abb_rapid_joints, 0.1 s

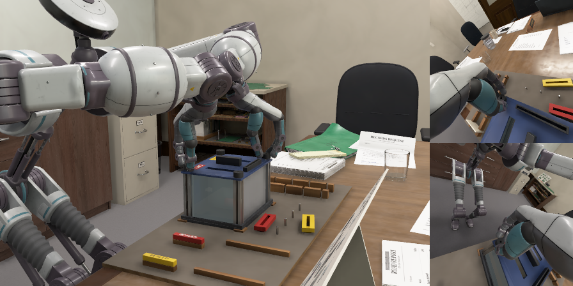R joints 135 49 -94 110 132 -81 -76, 588 -113 917, 0 0 -100, -70 72 0, 17, tips 22 38 154, 34 76 154, 9 75 155. L joints 145 30 -105 112 73 -102 126, 726 73 916, 0 0 -100, -67 -74 0, 16, tips 21 -41 153, 34 -78 155, 8 -77 154. Torso joints 274. Base. Camera 1177 -1154 1223, -43 88 -21, 90 44 -1
T_ROB_R: MoveAbsJ [135.4,49.0,-94.2,110.0,132.3,-80.5,-76.4], vmax, fine, tool0;
T_ROB_R: g_MoveTo 16.8;
T_ROB_R: Set_thumb [22.0,38.3,153.8];
T_ROB_R: Set_index [34.1,75.6,154.4];
T_ROB_R: Set_middle [9.1,75.3,154.7];
T_ROB_L: MoveAbsJ [145.1,30.1,-104.7,112.0,73.4,-101.9,125.8], vmax, fine, tool0;
T_ROB_L: g_MoveTo 16.5;
T_ROB_L: Set_thumb [21.0,-40.5,153.2];
T_ROB_L: Set_index [33.7,-77.5,154.6];
T_ROB_L: Set_middle [8.5,-77.2,154.0];
Set_torso [273.9];
Set_base [0.0,0.0,0.0];

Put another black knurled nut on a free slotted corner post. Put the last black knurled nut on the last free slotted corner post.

T_ROB_R: MoveAbsJ [135.9,50.2,-94.7,111.1,131.7,-77.6,-72.7], vmax, fine, tool0;
T_ROB_R: g_MoveTo 2.1;
T_ROB_R: Set_thumb [22.8,46.3,151.7];
T_ROB_R: Set_index [33.6,73.1,153.8];
T_ROB_R: Set_middle [8.8,71.6,153.1];
T_ROB_L: MoveAbsJ [145.3,31.4,-104.9,113.5,71.4,-99.2,121.5], vmax, fine, tool0;
T_ROB_L: g_MoveTo 1.9;
T_ROB_L: Set_thumb [20.7,-45.5,152.3];
T_ROB_L: Set_index [33.0,-75.6,153.6];
T_ROB_L: Set_middle [8.4,-74.6,153.0];
Set_base [0.2,0.0,0.0];
